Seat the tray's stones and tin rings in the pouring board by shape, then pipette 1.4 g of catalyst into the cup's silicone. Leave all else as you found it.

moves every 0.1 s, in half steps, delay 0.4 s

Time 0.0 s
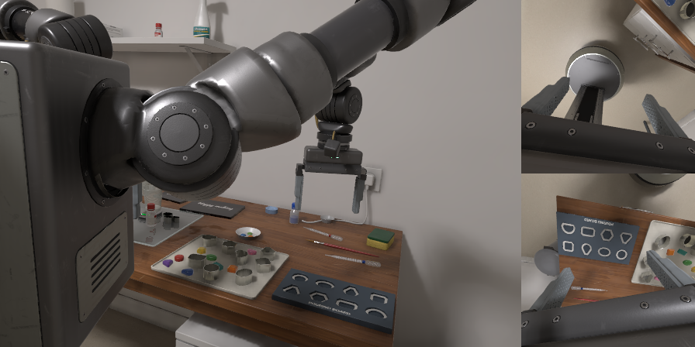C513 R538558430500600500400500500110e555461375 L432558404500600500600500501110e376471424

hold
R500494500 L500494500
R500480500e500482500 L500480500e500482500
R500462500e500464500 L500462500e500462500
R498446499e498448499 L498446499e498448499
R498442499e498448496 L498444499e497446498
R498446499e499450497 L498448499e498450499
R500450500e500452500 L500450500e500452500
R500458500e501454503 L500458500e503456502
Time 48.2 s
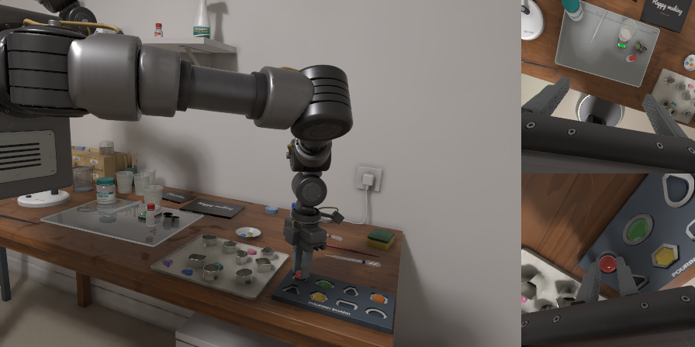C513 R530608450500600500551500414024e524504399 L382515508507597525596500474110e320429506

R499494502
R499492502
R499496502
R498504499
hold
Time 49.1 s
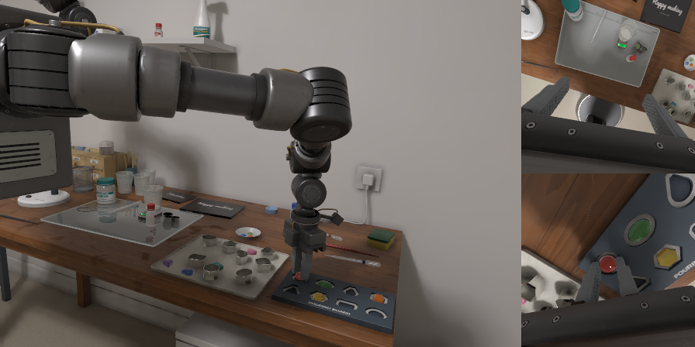C513 R530608450500600500551500414024e524504400 L382515508507597525596500474110e320429506

hold
hold
hold
R500498500
R500492500
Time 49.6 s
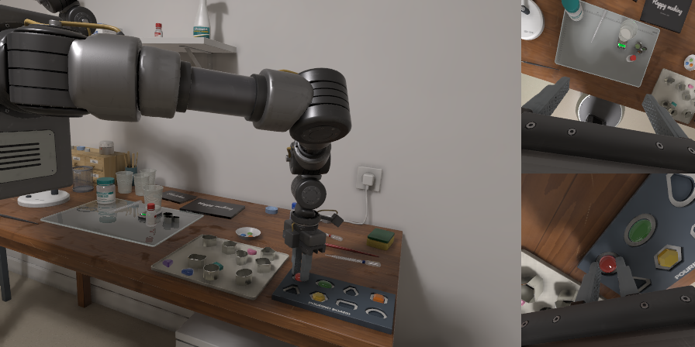C513 R530608450500600500551500414028e524504400 L382515508507597525596500474110e320429506

R500486500
R500480500
R494476501
R473476502
R446476504500502500500
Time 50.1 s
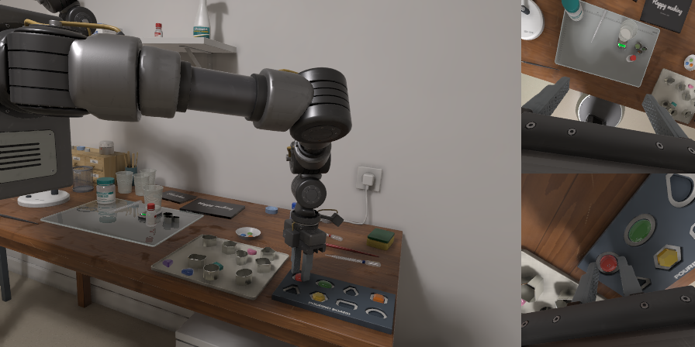C513 R530607450500600500551500414030e524503399 L382515508507597525596500474110e320429506

R413476508500506500500e498482511
R389474512500508500500e495486520
R378478512500508500500e491490534
R373482511499508502500
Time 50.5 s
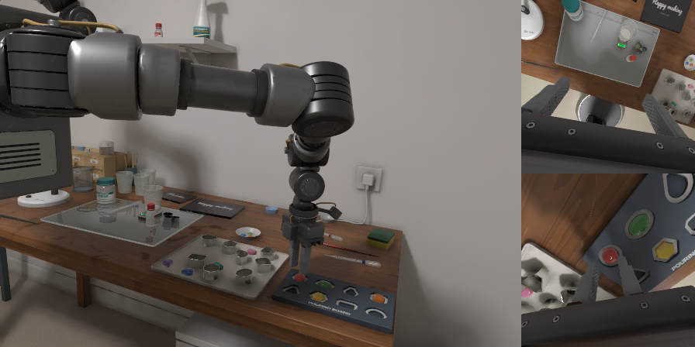C513 R526603451500600500550500414030e525501399 L382515508507597525596500474110e320429506

R373486511499508502500
R373492511499510502500
R373498511500510500500
R374502514500510500500
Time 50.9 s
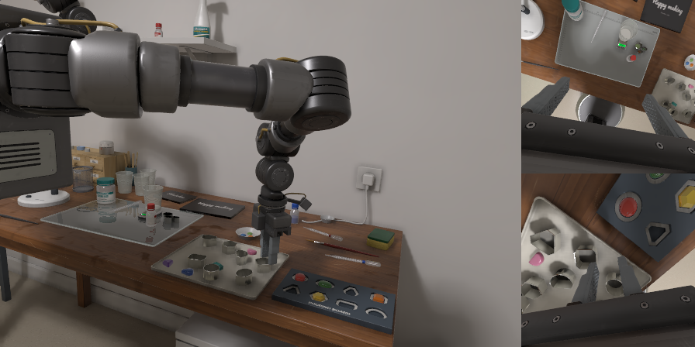C513 R504599453500600500546500411030e523499403 L382515508507597525596500474110e320429506

R373506511500508500500e448516588
R372510513499510502500e442516591
R373514511499508502500
R381516511499508502500
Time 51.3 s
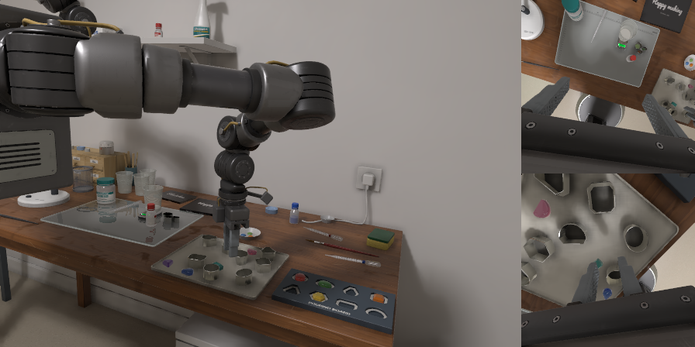C513 R481598455500600500540500408030e518501416 L382515508507597525596500474110e320429506

R398514510500506500500
R423514507500506500500
R457508504
R483504501
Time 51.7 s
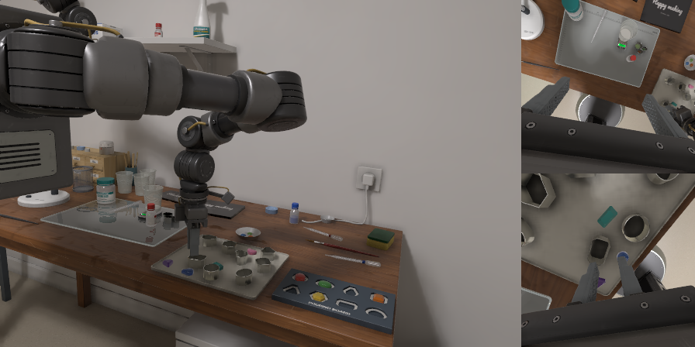C513 R457600458500600500535500406030e506505433 L382515508507597525596500474110e320429506

hold
hold
hold
R500518500500498500500
